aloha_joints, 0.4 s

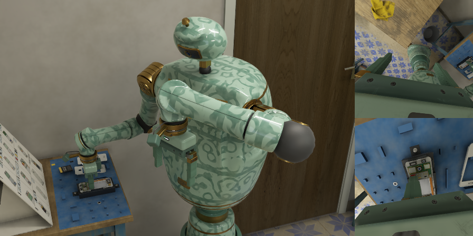R joints -17 29 15 121 77 -125 74, 266 -400 42, 1 0 -100, -45 -89 0, 0. L joints 125 47 -91 119 -104 121 -148, 366 186 436, 0 0 -100, 0 -100 0, 110. Torso joints 357. Base. Camera 1017 880 1074, -62 -64 -45, -72 69 -1
[2.188, 0.815, -1.591, 2.068, -1.811, 2.112, -2.581, 1.00, -0.298, 0.503, 0.269, 2.111, 1.340, -2.188, 1.284, 0.00, 0.357, 0.000, 0.000, 0.000]

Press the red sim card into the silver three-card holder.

[2.190, 0.811, -1.591, 2.064, -1.810, 2.115, -2.582, 1.00, -0.299, 0.502, 0.265, 2.103, 1.340, -2.183, 1.281, 0.00, 0.356, 0.000, 0.000, 0.000]
